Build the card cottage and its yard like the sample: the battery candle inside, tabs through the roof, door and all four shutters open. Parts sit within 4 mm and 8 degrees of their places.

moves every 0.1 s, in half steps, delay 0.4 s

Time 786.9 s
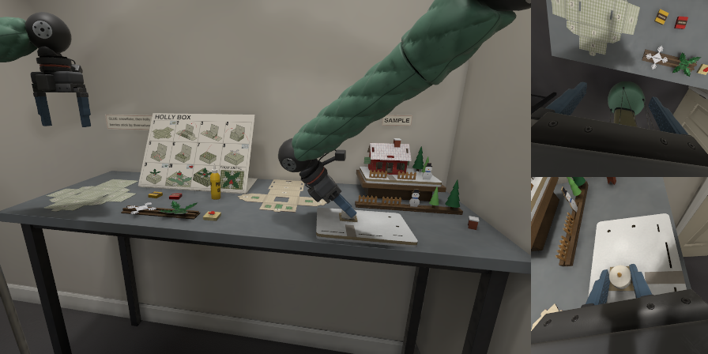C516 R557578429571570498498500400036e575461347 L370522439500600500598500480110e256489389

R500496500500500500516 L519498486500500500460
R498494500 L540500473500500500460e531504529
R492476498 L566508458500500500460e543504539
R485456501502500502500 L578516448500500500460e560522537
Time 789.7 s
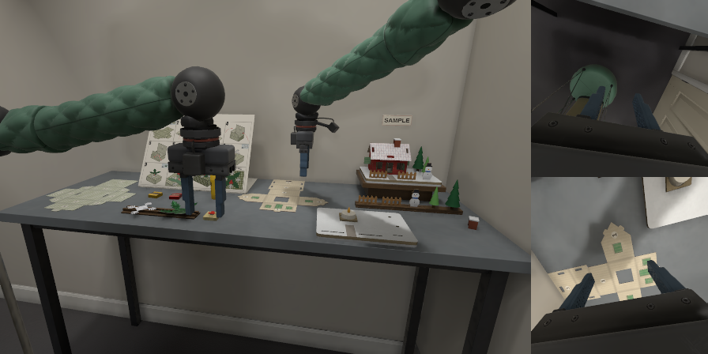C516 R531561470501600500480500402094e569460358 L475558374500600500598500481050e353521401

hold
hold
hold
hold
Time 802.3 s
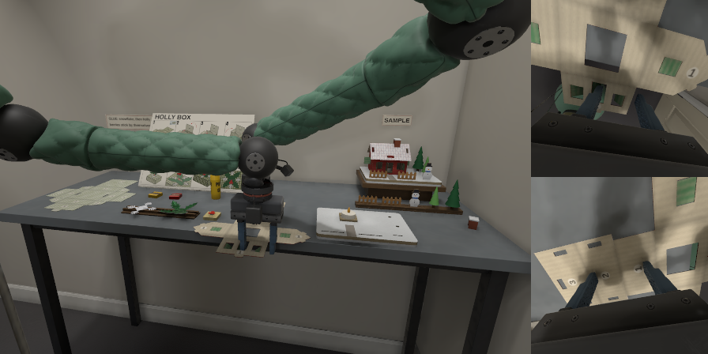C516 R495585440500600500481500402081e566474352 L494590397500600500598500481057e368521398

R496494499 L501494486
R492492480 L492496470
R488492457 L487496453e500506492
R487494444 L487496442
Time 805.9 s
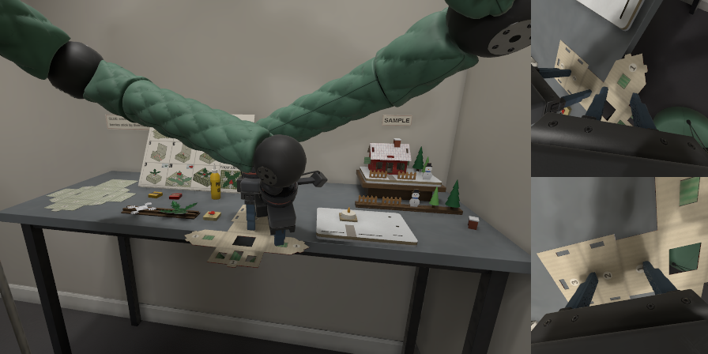C516 R492585429500600500481500402080e569474347 L506576396502586551510551414040e396488416

L501496504
hold
hold
L495510497498500500500
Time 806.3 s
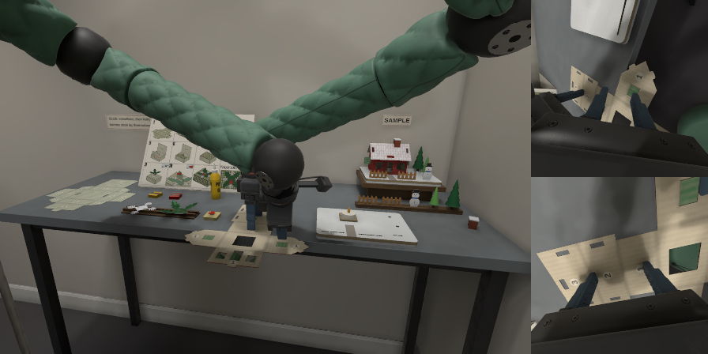C516 R492585429500600500481500402080e569474347 L510575402511581558486559420040e399479419

L493524494
L495530503
L501528515
L504526521
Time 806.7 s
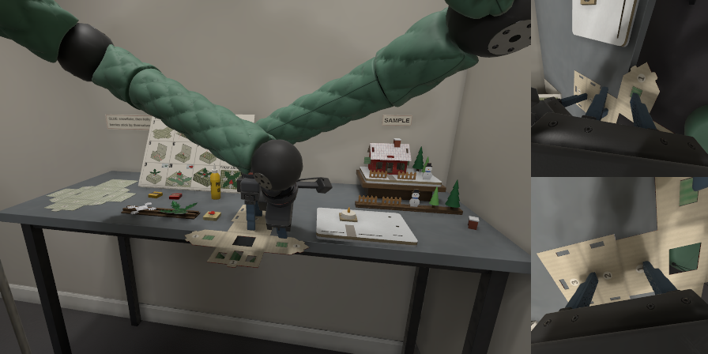C516 R492585429500600500481500402080e569474347 L510575402511581558485559421040e399479419

L502526519
L501518516
L499510514
L499502504
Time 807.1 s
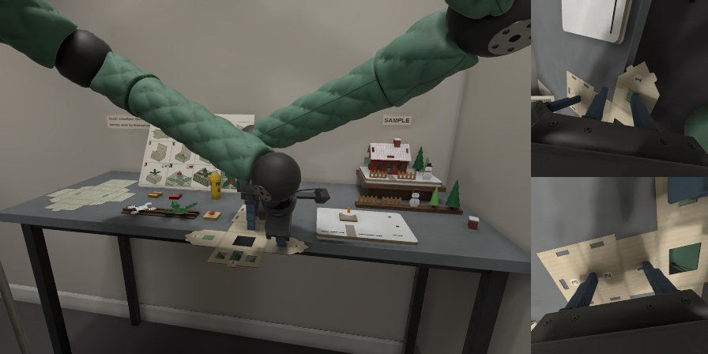C516 R492585429500600500481500402080e569474347 L510583404511581557485558420041e399483417

L497494493e511496496
L495480483
L493466476
L491460472
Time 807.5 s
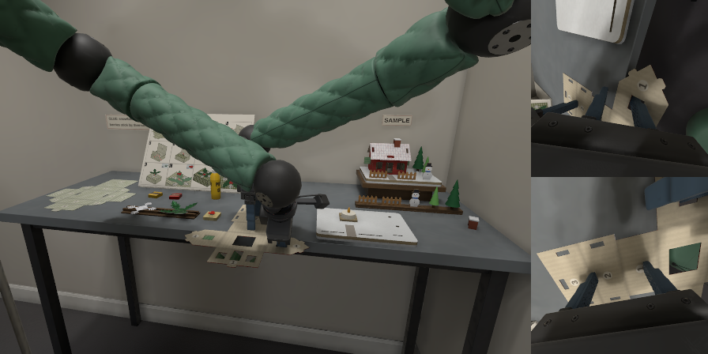C516 R492585429500600500481500402080e569474347 L511586407511581557485558420041e399485416

L489458473
L472470486
L451484502e471488523
L423490515e446486534
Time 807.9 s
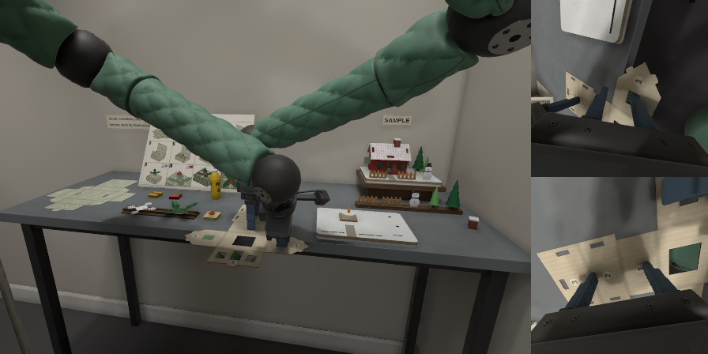C516 R492585429500600500481500402080e569474347 L510580403512581557485558420040e399482417

L404490521e427486538
L393496523e417488536
L391502523e416488534
L396508522e419492528
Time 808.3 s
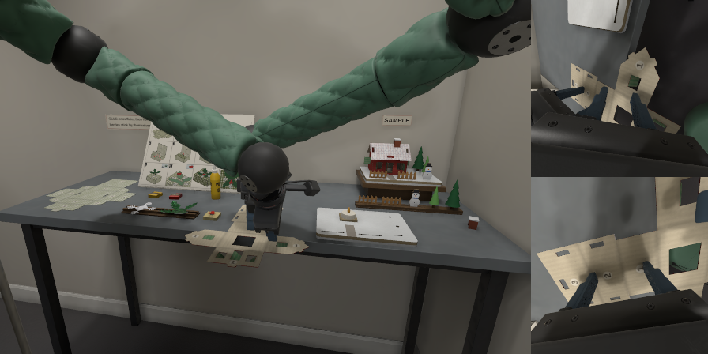C516 R492585429500600500481500402080e569474347 L503576402512581557485559420040e395480420

L402512521e424492523
L419510516
L442508513
L471516512
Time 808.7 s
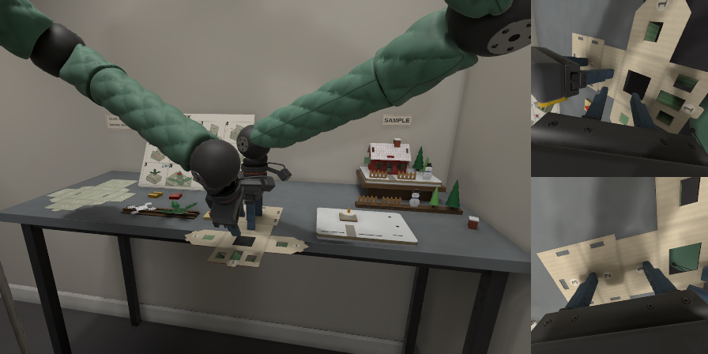C516 R492585429500600500481500402080e570474347 L481576407512581557485559420040e377477429

L493524517
L502528519
L504526519e509506496
L502518519
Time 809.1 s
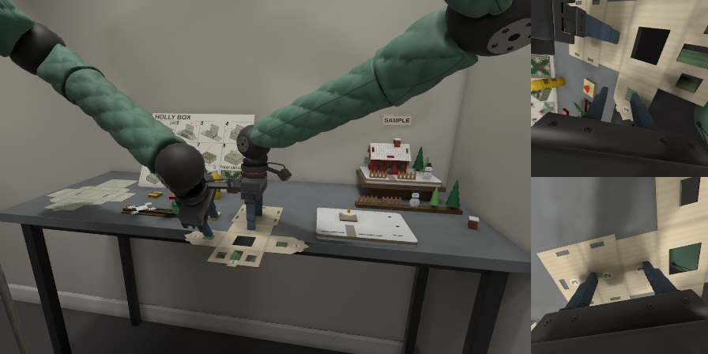C516 R492585429500600500481500402080e570474347 L466579411512581557485558420040e362476433

L501508515
L497502504
L497494493
L495482483
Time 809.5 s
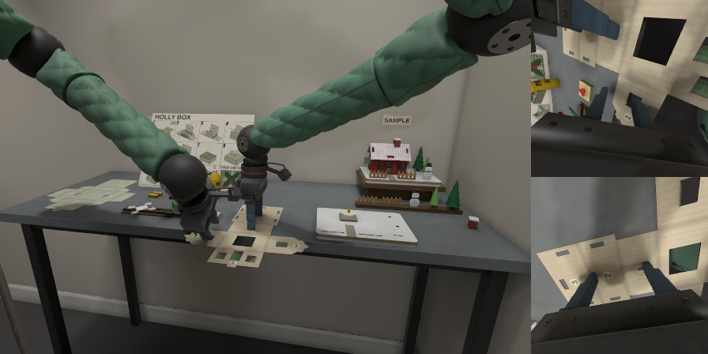C516 R492585429500600500481500402080e570474347 L466585415511581557485558420041e363477432

L495468476
L494460470
L494458470500498498500
L498472471502492490500e498506498
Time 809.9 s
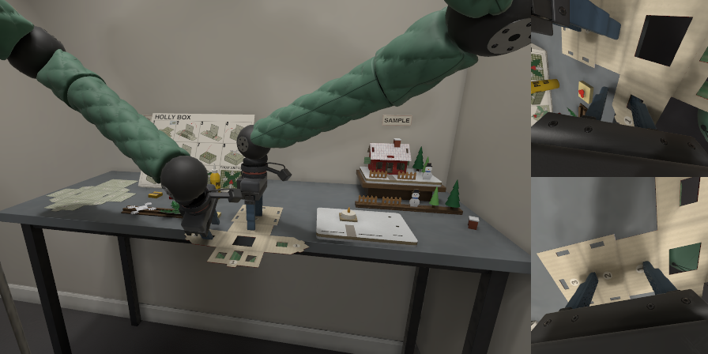C516 R492585429500600500481500402080e570474347 L466584414511581557485558420041e362477432

L503490474502484480500e494526489
L507500475504478472500e487542481
L507500475504476470479e486548477
L507498475504476470500e486548477
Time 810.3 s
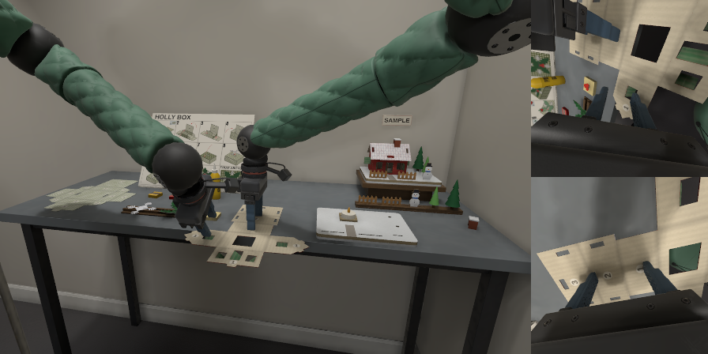C516 R492585429500600500481500402080e570474347 L466577408513581558489559420040e361476433

L505498475504476470500e489550475
L507500475504476470500e489550473
L507498475504476472500e491548472
L508498473504476470500e492548470
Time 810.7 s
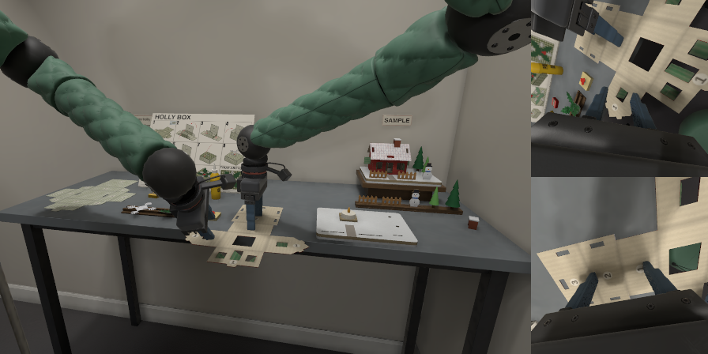C516 R492585429500600500481500402080e570474347 L467577403518576562514561422020e359485428

L508498473504478470500e494546470
L507498475504478470500e494544468
L505498475504476470500e497546467
L505500475504476470500e497546465
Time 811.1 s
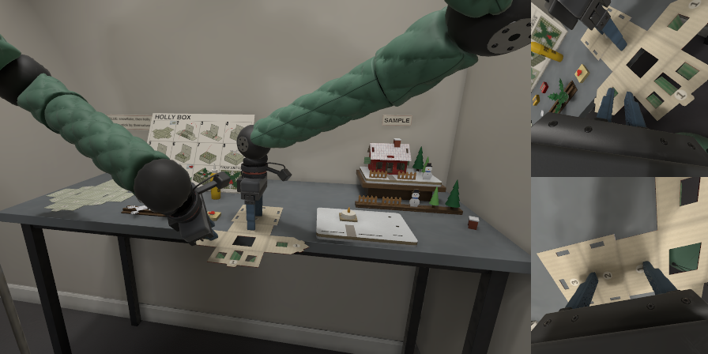C516 R492585429500600500481500402080e570474347 L469577398522570568540557428019e356496422

L505498475504476472500e499544463
L507496475504476472500e501542464
L505498475504478470500e501542464
L503500474504476470500e502542462
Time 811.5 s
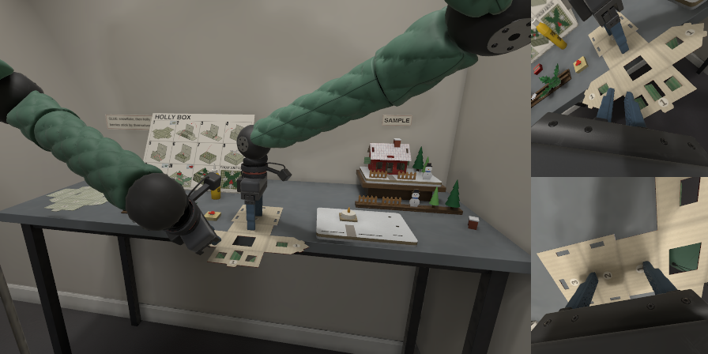C516 R492585429500600500481500402080e570474347 L471577393524564573561548437019e355503417

L505498476504476470500e504540460
L505498475504476470500e506538458
L503500474504478470500
L505500475504478472500
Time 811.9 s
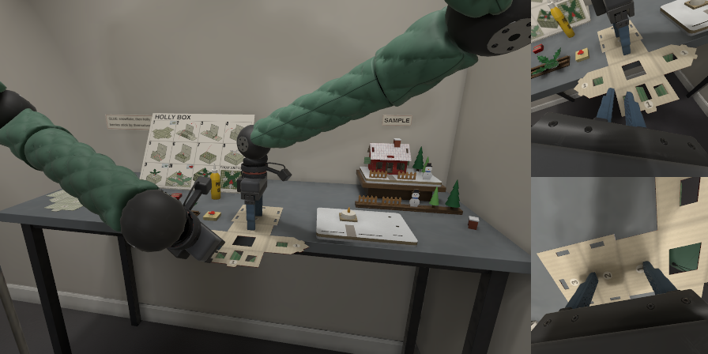C516 R492585429500600500481500402080e570474347 L472577388524557578579535450019e355513409

L506502473506478471500
L508506471512480472500
L510516469519484475500
L515524468526490481500e527540438
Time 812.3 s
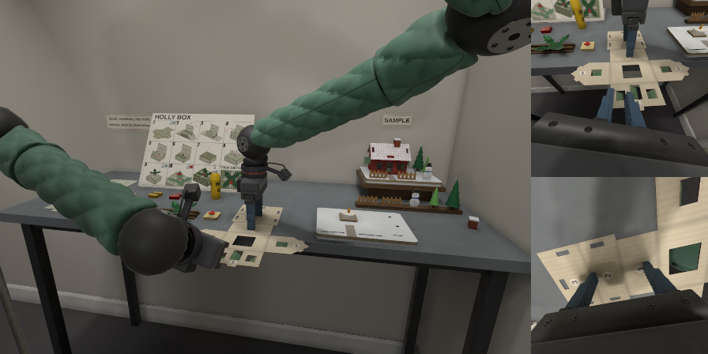C516 R492585429500600500481500402080e569474347 L474578382521550584594515468019e356524397

L517530469533496486500e518550422
L516536473536498491500e516548420
L518534481536500493500e521538429
L518528500532502494500e518528442
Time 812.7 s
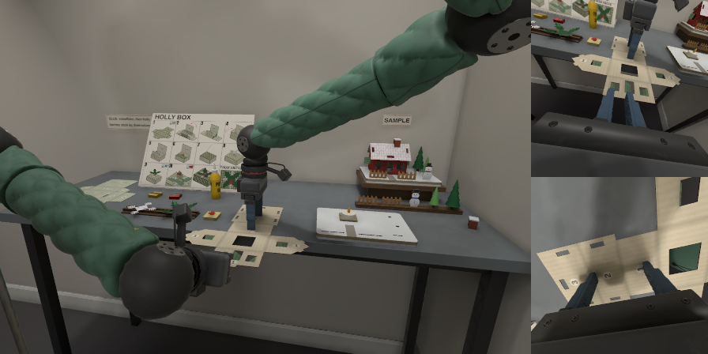C516 R492585429500600500481500402080e569474347 L477581376518535592598501480019e360532386

L515522517524502495500e510518459
L507512518513500497500e506510479
L501502506e504502493
hold
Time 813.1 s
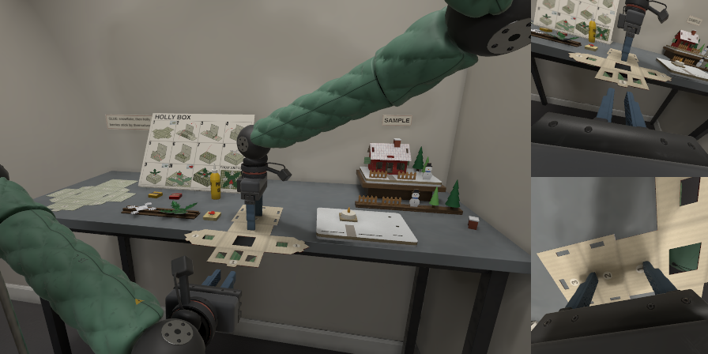C516 R492585429500600500481500402080e569474348 L481588373519509598598500481019e364540370

hold
hold
hold
L501496525e488508489
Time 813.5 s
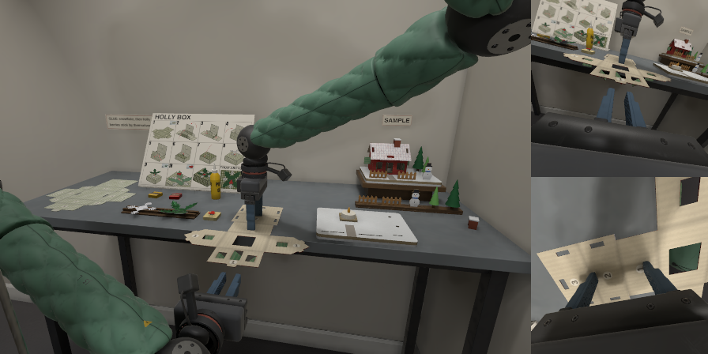C516 R492585429500600500481500402080e569474348 L482590375519503598598500481019e364542368

L506496550e483506493
L508498561e494498509
L507496556e502490521
L488496538e490492520
L468498516e474494515
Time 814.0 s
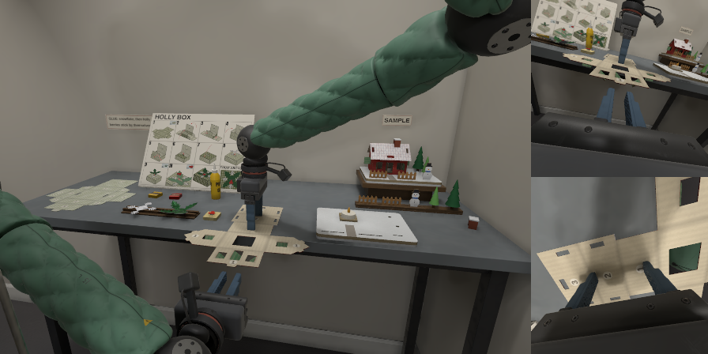C516 R492585429500600500481500402080e569474348 L482590379519504598598500481019e362543366

L460502506e469498512
L462502507500500500500e471498511
L474502505
L490500500500500500497
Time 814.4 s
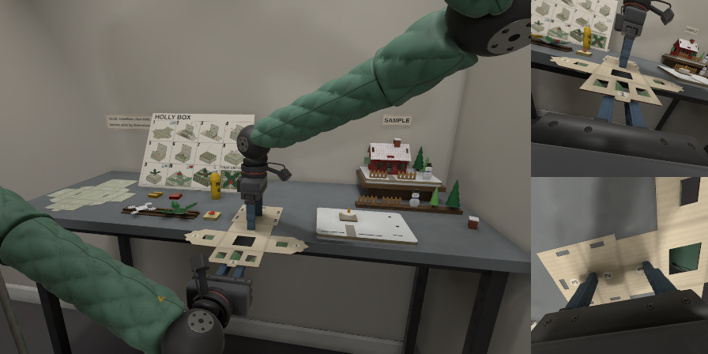C516 R492585429500600500481500402080e569474347 L482590389519504598598500481020e358541370

L498498498500500500496
L505496497500500500490
L530494494500500500503
L553492488
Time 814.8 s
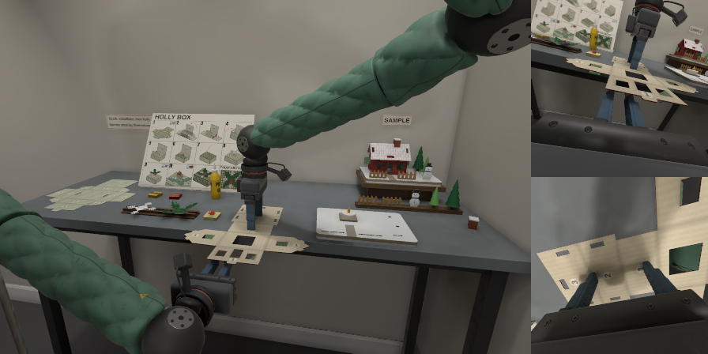C516 R492585429500600500481500402080e569474347 L476591390519504598598500481020e354541371

L543494490
L517502495500500500540e525498497
L498504500500500500540
L496498499500500500540
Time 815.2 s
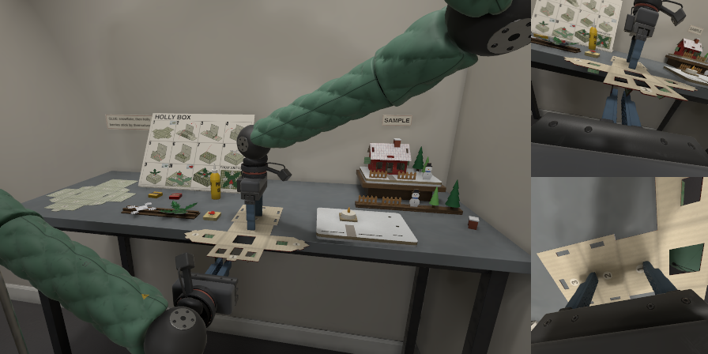C516 R492585429500600500481500402080e569474347 L478591390519504598598500481017e356541371

L496496499500500500528
hold
hold
hold
